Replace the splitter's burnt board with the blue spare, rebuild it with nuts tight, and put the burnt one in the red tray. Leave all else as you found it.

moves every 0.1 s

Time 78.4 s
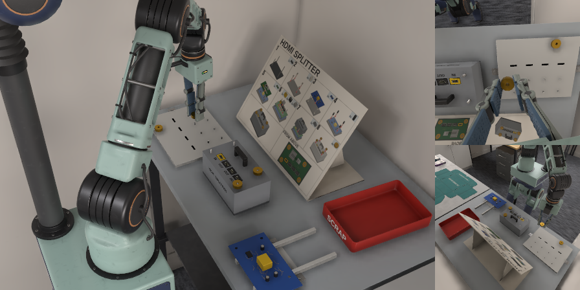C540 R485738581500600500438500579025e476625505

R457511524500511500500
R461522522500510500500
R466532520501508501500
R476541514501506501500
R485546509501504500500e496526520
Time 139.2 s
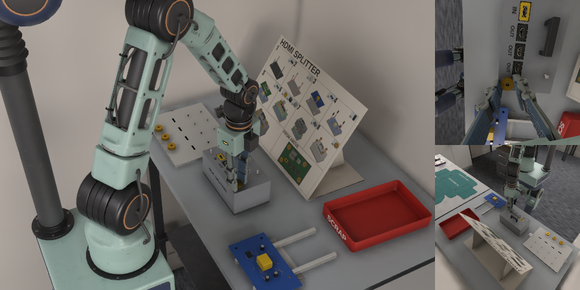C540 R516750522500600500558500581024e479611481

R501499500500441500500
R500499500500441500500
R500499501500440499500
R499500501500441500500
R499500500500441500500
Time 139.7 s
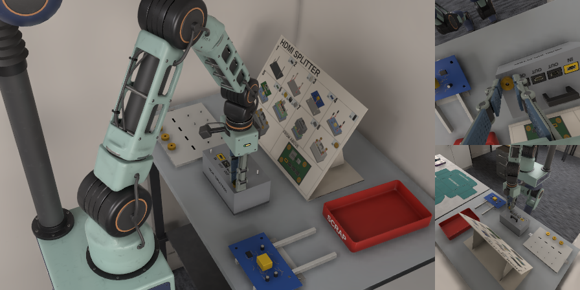C540 R516750522500600500462500592024e485611477

R499500500500441500500
R499499500500441500500
R499499500500442500500
R499499499500440500500
R499499499500441499500
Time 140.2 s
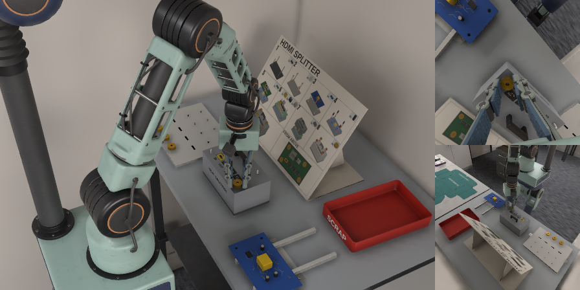C540 R516750522500600500400500494023e491612472

R500499499500442499500
R500499499500441499500
R500499499500441499500
R500499499500441499500e517506487
R500499499500441499500
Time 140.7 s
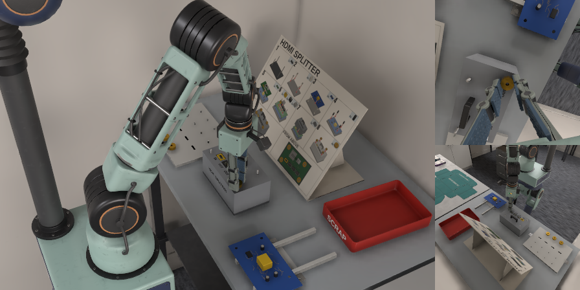C540 R516750522500600500452500412023e499614465

R501499499500441500500
R501499499500442500500
R501499499500445499510
R501499500500465499507
hold
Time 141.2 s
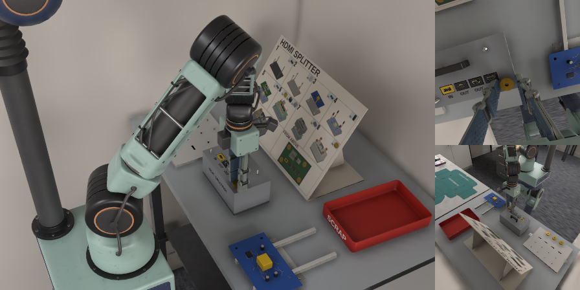C540 R516749522501600500546500411031e507618459

hold
hold
hold
R500500500500525501500
R499500500500550501500
R499500500500558500500
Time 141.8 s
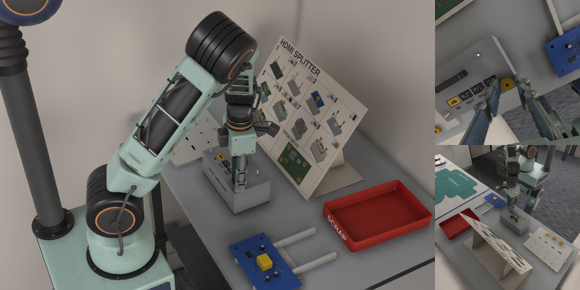C540 R516749522500600500511500401031e504617462

R500500500500559500500
R500500500500559500500
R500500500500559500500
R500500500500559501500
R500500500500559501500
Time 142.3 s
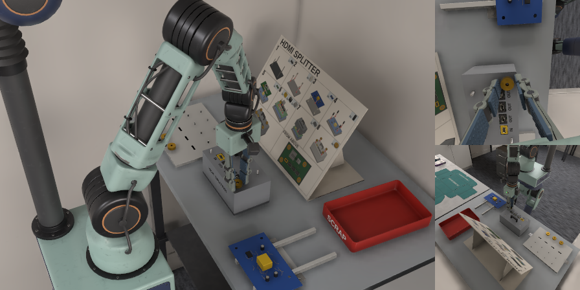C540 R516749522500600500415500447031e495613468

R500500500500559500500
R500500501500560500500
R500500501500559500500
R500500500500559500500
R500500500500558500500
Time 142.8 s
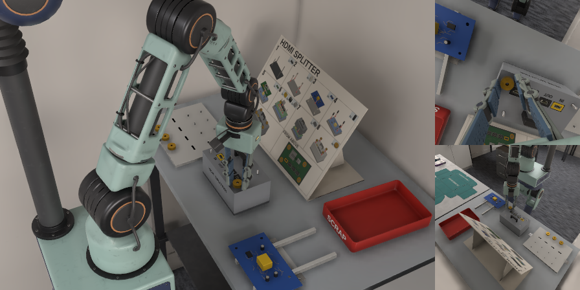C540 R516749522500600500410500544031e488611474

R500500500500560500500
R501500500500559500500
R501500500500558500500
R500500500501559500500
R500500500501559500500
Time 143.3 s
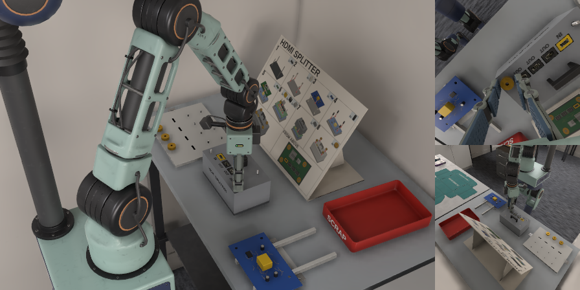C540 R516749522500600500512500599031e481611479

R500500500500559500500
R500500500500558501500
R500500500500560500500
R500500499500559500500
R500500499500558500500e492501506
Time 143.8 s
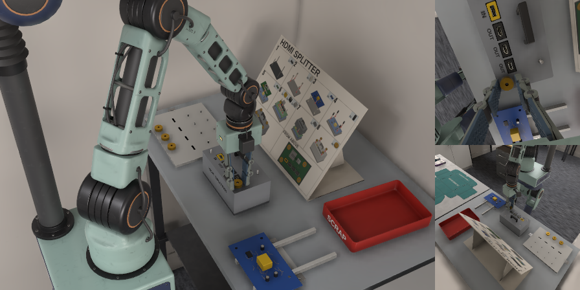C540 R516749522500600500591500542031e475611484

R500500499500554500488
R500500500500535500500
hold
hold
R501500501500496500500
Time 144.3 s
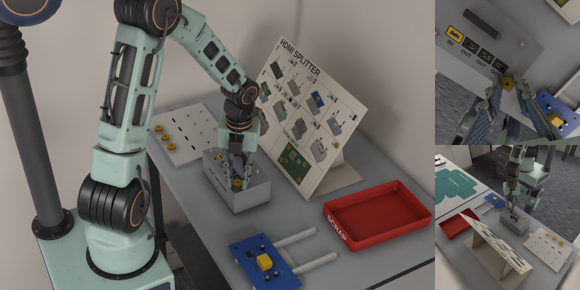C540 R516749522500600500598500479025e473612486

R501500501500475500500
R501500501500452499500
R501500501501441500500
R501500501501440500500
R500500502500441500500
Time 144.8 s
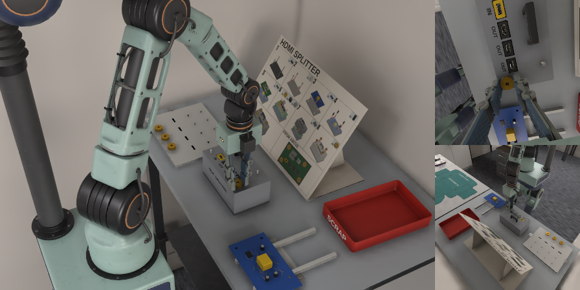C540 R516749522500600500581500558025e478611482

R500500502500442500500
R500500501500441500500
R499500501500440500500
R499500501500441500500
R499500501500441500500
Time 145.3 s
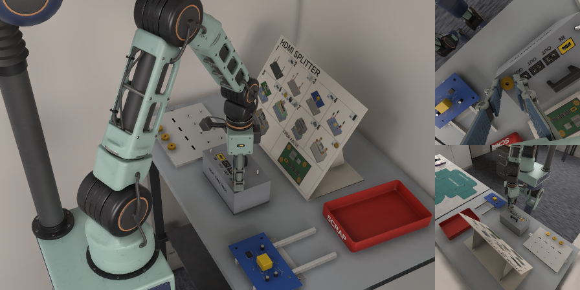C540 R516749522501600500483500599025e483611478

R499500500500441500500
R499500500500441500500
R499500500500442500500
R499500499499440500500
R499500499499440500500
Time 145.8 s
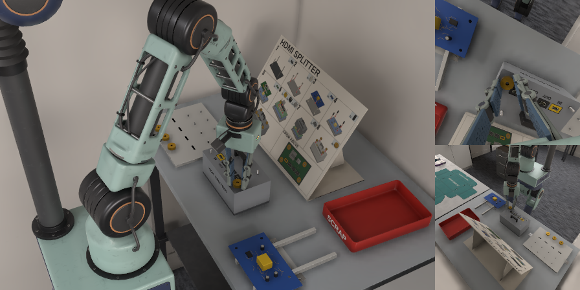C540 R516749522500600500404500528025e489612473

R499500499500441500500
R500500498500441500500
R500500498500440499500
R500500498500441499500
R501500499500441499500
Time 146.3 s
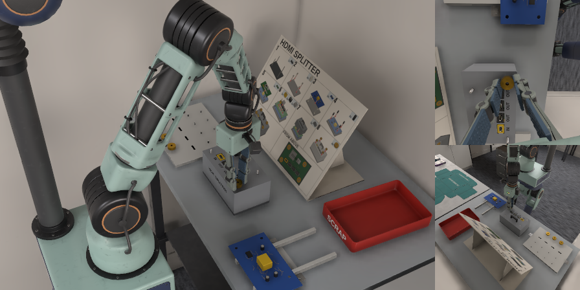C540 R516749522500600500434500425025e496613467

R501500499500442500500
R501499499500441499500e519508485
R501500499500440499500
R502499499500445500510
R502499500500466500506
